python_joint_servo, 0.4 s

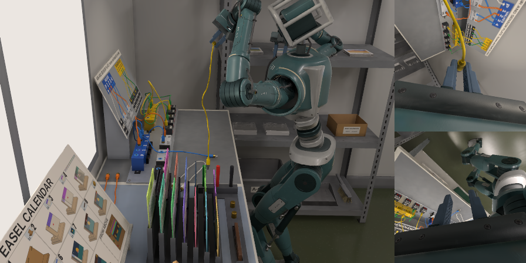R joints 76 110 -30 132 141 -107 -48, 188 -329 351, 3 28 -96, -100 3 -3, 32. L joints 136 74 -61 120 118 -102 -24, 290 267 523, 67 -31 -67, 74 21 64, 13. Torso joints 380. Base. Camera -242 1587 807, 38 -83 -41, -91 -42 2
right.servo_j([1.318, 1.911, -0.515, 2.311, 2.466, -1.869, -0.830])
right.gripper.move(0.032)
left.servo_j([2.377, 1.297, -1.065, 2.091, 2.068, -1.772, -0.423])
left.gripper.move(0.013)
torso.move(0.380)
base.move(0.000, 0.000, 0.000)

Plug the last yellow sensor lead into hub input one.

left.servo_j([2.377, 1.297, -1.065, 2.092, 2.067, -1.770, -0.423])
left.gripper.move(0.007)
